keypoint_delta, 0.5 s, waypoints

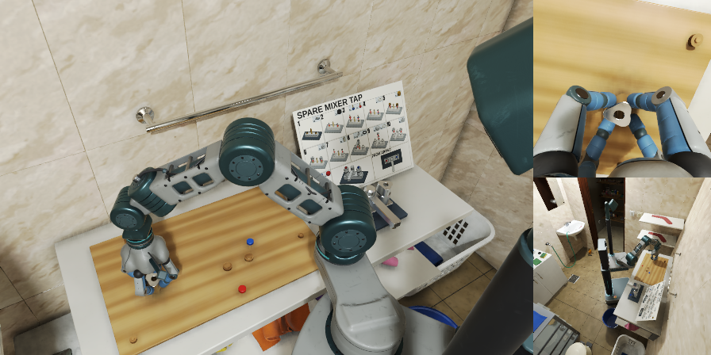R -268 875 586, 0 100 0, -99 0 14, 30, tips 0 -25 156, 23 0 157, 0 24 157, -27 0 157. Base. Camera 916, 1 67 74, 100 -2 0

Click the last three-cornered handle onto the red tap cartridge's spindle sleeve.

R501467501485499501514499497t500523488i467500480m500466478r537500477 B500500500
